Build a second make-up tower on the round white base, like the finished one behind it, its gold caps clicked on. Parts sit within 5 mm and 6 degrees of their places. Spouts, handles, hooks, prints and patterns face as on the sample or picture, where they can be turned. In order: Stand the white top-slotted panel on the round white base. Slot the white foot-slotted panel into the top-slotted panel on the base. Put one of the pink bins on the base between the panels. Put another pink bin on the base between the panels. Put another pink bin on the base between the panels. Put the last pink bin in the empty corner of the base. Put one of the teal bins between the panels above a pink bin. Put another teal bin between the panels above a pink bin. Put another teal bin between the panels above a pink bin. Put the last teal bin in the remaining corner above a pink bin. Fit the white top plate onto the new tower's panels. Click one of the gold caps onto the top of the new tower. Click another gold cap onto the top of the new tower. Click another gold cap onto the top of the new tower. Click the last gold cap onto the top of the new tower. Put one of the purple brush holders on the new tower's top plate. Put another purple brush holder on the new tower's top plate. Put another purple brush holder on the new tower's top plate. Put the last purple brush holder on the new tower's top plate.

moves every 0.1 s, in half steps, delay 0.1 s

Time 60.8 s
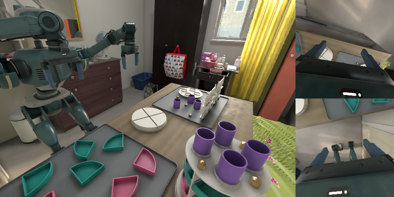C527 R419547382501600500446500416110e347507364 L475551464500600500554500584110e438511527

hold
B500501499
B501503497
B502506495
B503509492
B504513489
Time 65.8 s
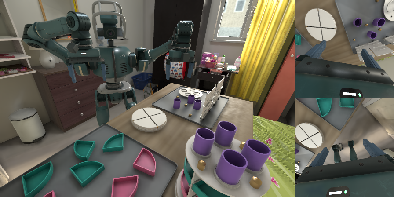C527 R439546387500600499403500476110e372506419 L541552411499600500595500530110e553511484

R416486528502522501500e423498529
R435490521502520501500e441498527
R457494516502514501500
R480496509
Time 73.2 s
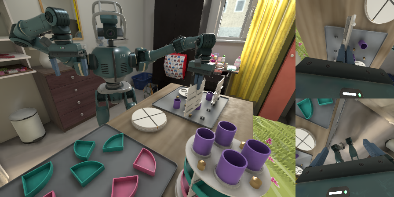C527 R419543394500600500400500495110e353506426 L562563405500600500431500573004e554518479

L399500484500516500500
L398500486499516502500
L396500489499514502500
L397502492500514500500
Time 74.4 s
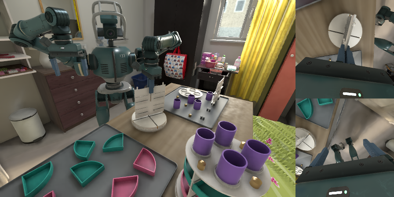C527 R419543394500600500400500495110e353506426 L505566399500600500455500589004e539511466

hold
hold
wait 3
L498506499
L497512501500502500500
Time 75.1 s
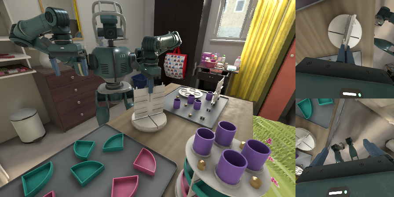C527 R419543394500600500400500495110e353506426 L505566399499600500455500590004e539511466

L497514501
L500512500499500502500
L501514498
L501514498
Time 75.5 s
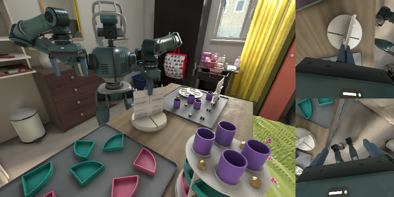C527 R419543394500600500400500495110e353506426 L505569399499600499456500590004e540512466

L500510500
hold
hold
L500500500
L500490500
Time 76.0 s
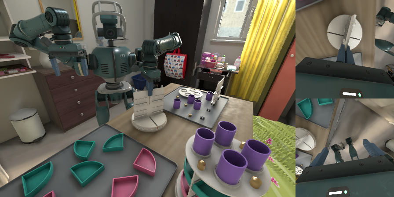C527 R419543394500600500400500495110e353506426 L505570399499600499456500590004e540512466

L500480500
L500472500
L500482500
hold
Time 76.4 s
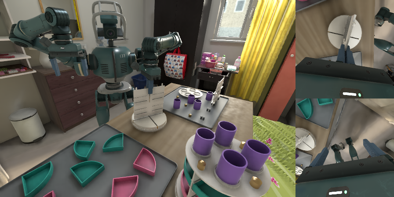C527 R419543394500600500400500495110e353506426 L505566399499600499456500590004e539511466

hold
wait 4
L500508500
L500516500501500498500
L500518500
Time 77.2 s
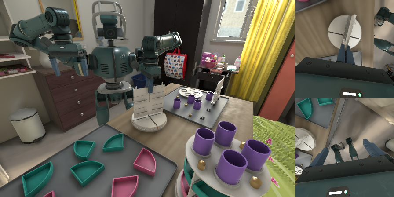C527 R419543394500600500400500495110e353506426 L505566399499600499456500590004e539511466

L500514500
L500514500
L500512500
L500512500
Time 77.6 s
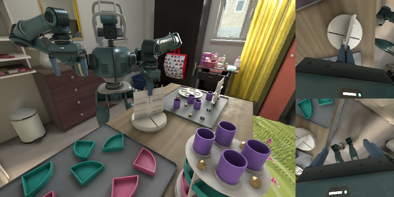C527 R419543394500600500400500495110e353506426 L505569399499600500456500590004e540512466

hold
hold
L500500500
L500490500
L500480500
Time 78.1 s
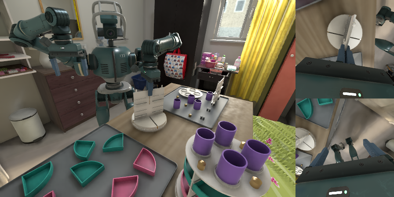C527 R419543394500600500400500495110e353506426 L505570399499600500456500590004e540513466

L500472500
L500480500
hold
hold
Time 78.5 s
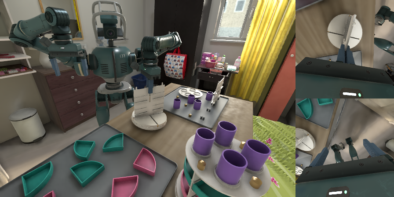C527 R419543394500600500400500495110e353506426 L505566399500600500456500590004e539511466

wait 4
L497504501
L497510501
L498514499
L499516497
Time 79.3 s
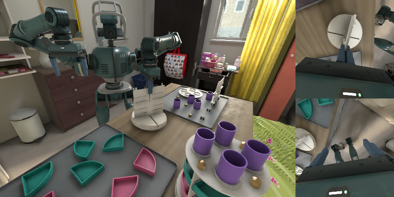C527 R419543394500600500400500495110e353506426 L504567399500600500456500590004e539512466

L500514500
L502512501
hold
L500512500
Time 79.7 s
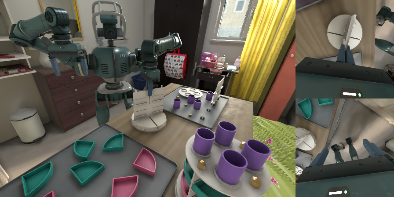C527 R419543394500600500400500495110e353506426 L504570399499600499456500590004e540513465

hold
hold
L500520500e500502500
L500530500e503504499
L500536500e505510496
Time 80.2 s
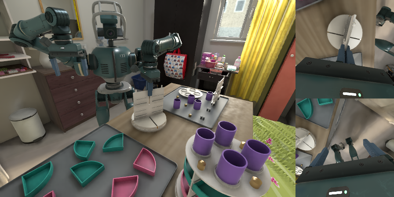C527 R419543394500600500400500495110e353506426 L504570399499600499456500590004e540513465

L503542499502500501500e505514496
L503534499
L501522498
L500512500
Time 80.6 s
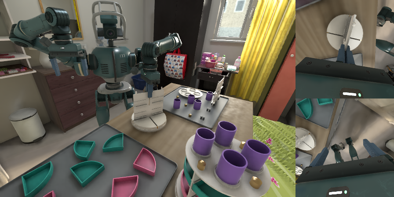C527 R419543394500600500400500495110e353506426 L504572399499600499456500590004e540513465

L500508500
L500506500
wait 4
L500498500500500500500
hold
hold
hold
L500500500500500500516
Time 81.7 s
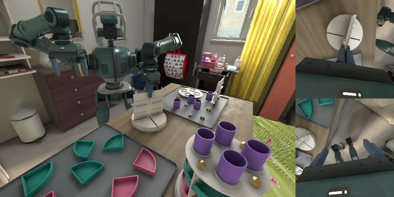C527 R419543394500600500400500495110e353506426 L504572399499600500456500590004e540513465

hold
hold
hold
hold
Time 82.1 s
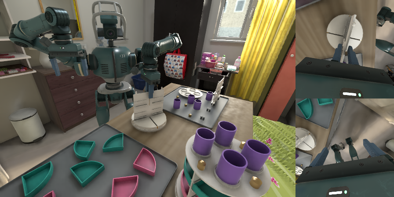C527 R419543394500600500400500495110e353506426 L504572399499600500456500590020e540513465

hold
L500502500500500500480
hold
L500500500
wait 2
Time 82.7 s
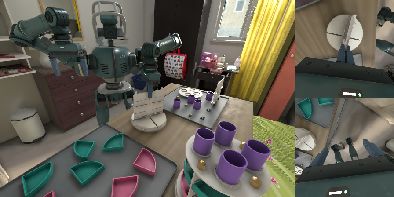C527 R419543394500600500400500495110e353506426 L504572399499600500456500590004e540513465

hold
L500504500
L502514501
L502524501
L503532502
L504540500
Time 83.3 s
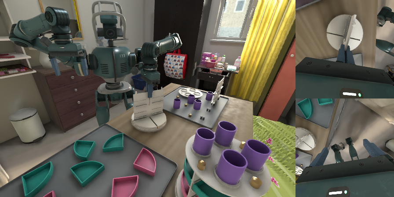C527 R419543394500600500400500495110e353506426 L504572399499600499456501590004e540513465

L504546500
L504548500
L506548501
hold
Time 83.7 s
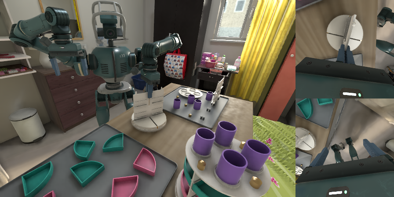C527 R418543395500600500400500495110e353506426 L504573399499600498456501590004e540514466

L507548500
hold
L507544500
L504534500
L504524500
L503514499
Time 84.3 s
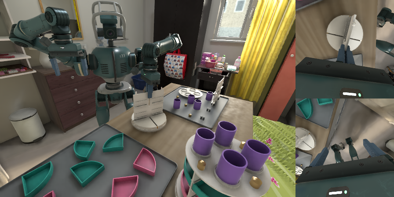C527 R418543394500600500400500495110e353506426 L504573399498600498456501590004e541514466

L502508501
L502506501
L502506501502500497516
hold
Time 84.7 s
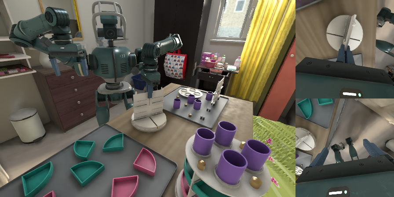C527 R419543394500600500400500495110e353506426 L504573399498600499456500590004e541514466

L500504500
hold
hold
hold
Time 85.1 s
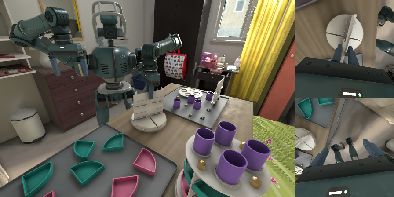C527 R419543394500600500400500495110e353506426 L504573399499600500456500590020e540514465

L500482500
L500460500500500500508
L500444500
L505440503500498500500
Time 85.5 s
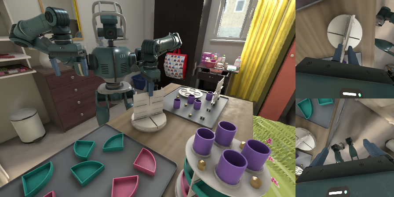C527 R419543394500600500400500495110e353506426 L504568399499600500456500590024e540513466

L525450513500496500500e503478521
L551464525500492500500
L575482538500490500500
L594492545500490500500
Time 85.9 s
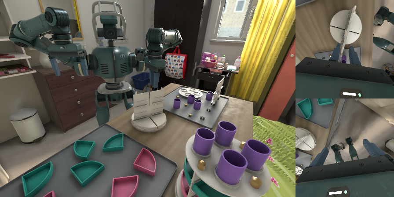C527 R419543394500600500400500495110e353506426 L512558402499600499452500588028e541509470

L601498549500490500500
L603500550502490501500e549514564
L601500549500490500500e543514563
L600502548501490498500e538518559
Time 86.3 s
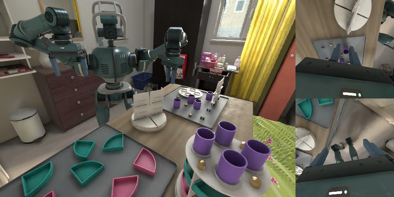C527 R419543394500600500400500495110e353506426 L534558413499600499446500584028e553511484

L603502550501490498500e535522557
L601502549500490500500e531524555
L601500549500488500500
L601500549500488500500
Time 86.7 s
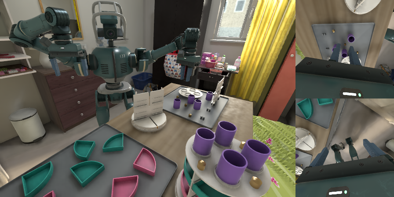C527 R419543394500600500400500495110e353506426 L555558424499600499439500579028e560516496

L601500549501490498500
L601500549501490498500
L601500549501490498500e510514530
L602502548500490500500e507510523
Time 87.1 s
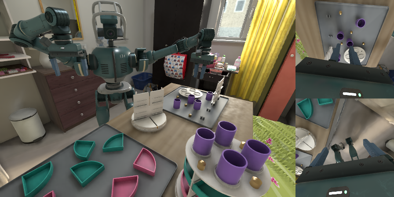C527 R419543394500600500400500495110e353506426 L577558434499600499433500574028e565522505

L601504547500490500500
L601508549501490498500
L600512548501490498500
L601514549500490500500
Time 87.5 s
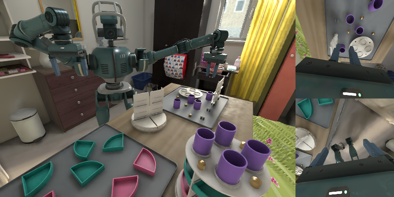C527 R419543394500600500400500495110e353506426 L599559445499600500428500569028e566524509

L596516546500490500500
L588516541499490497500
L567512528499492497500
L545508519
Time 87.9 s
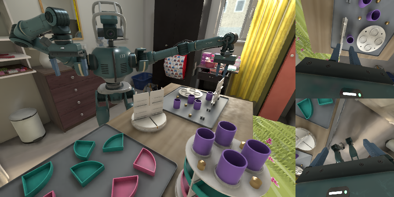C527 R419543394500600500400500495110e353506426 L619562455499600499423500563028e567526506

L522504507
hold
hold
hold
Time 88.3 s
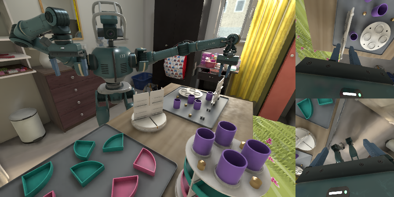C527 R419543394500600500400500495110e353506426 L623563457500600499422500563028e566526502

L500500500
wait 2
L500514500
L500528500
L503538499
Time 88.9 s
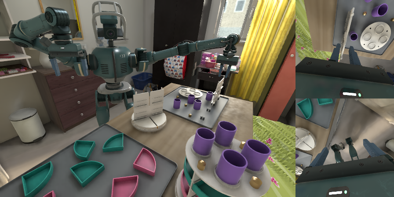C527 R419543394500600500400500495110e353506426 L623564456500600499422500563028e566527503

L503540499
L502538501502498501500
L500530500502498501472
L500518500500500500500
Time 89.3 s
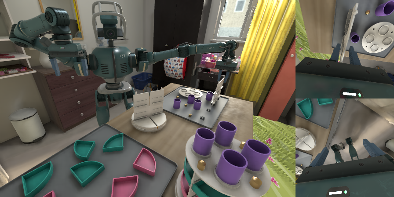C527 R419543394500600500400500495110e353506426 L623572457500600500422500562028e568530505

L500508500
hold
hold
hold
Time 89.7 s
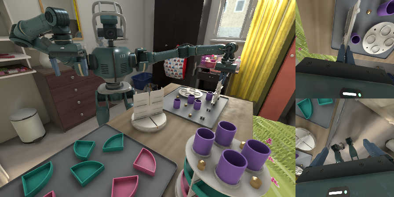C527 R419543394500600500400500495110e353506426 L623575457500600500422500562004e568531506

hold
hold
L500480500
L500462500
L495454497500498500500e490472486
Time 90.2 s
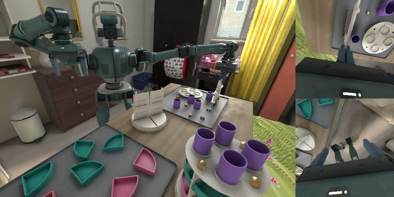C527 R419543394500600500400500495110e353506426 L624572457499600500422500562003e568531505

L490456494500496500500e490474489
L477456483500490500500
L465456473500482500500
L446448462500476500500
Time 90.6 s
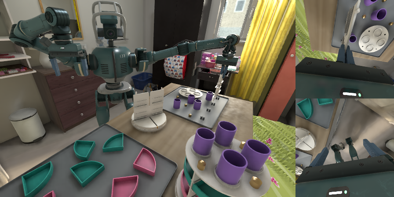C527 R419543394500600500400500495110e353506426 L620563454499600500418500558003e566526503

L433438453500470500500
L425434450500468500500
L420436450500468500500
L419442452499468502500
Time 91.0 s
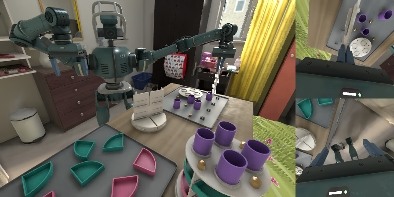C527 R419543394500600500400500495110e353506426 L606550444500600500408500539003e564520502

L415446451499468502500
L407456456502470501500
L404468461502472501500e484472492
L399476465499474502500e485474498
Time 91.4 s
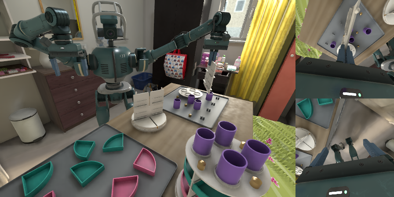C527 R419543394500600500400500495110e353506426 L587539434500600500402500517003e560514498

L398480467499476502500e484478495
L397480464500478500500e480476483
L399476462500476500500
L397472461499474502500
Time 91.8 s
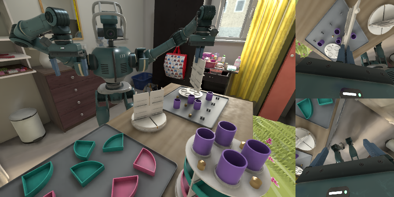C527 R419543394500600500400500495110e353506426 L565535426500600500400500500003e556509496

L400470461499474502500
L400470461502476501500
L401470462502476501500
L402470460500476500500e446466459
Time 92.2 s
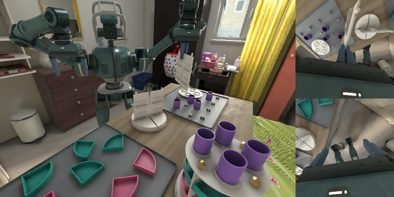C527 R419543394500600500400500495110e353506426 L543528418499600501402499481003e549502489

L399476458497476501500e440468460
L398488460499478502500e443478459
L397502461500482500500
L402514464500484500500
